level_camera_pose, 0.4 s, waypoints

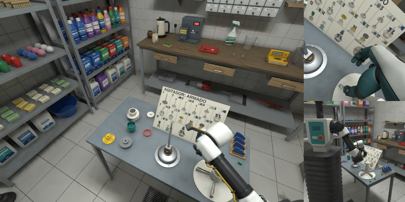R 224 640 379, -16 98 -12, 33 17 93, 58, tips 15 10 124, 24 83 125, 6 83 125, -10 41 66, -22 39 60. Base. Head -18 42. Camera 845, 0 67 74, 100 0 0
R556660345484598488533517593058t500500500i500500500m500500500r500500500l500500500 B500500500 E500500

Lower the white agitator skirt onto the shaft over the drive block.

R568656332488599510577503564058l501500500
